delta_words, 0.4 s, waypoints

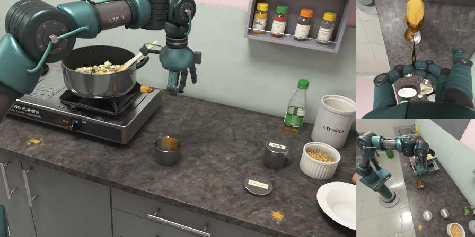R 26 493 951, 6 100 4, 25 -6 97, 1, tips 0 -14 129, 35 82 143, 12 6 131, -12 6 130, -35 85 142. Camera 749, 3 53 85, 100 -6 0

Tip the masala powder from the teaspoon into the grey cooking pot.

R left 87 up 50 away 39 tipaway 2 ccw 1 tipright 1 close 1t500505496i500500500m500497499r500499500l500500500
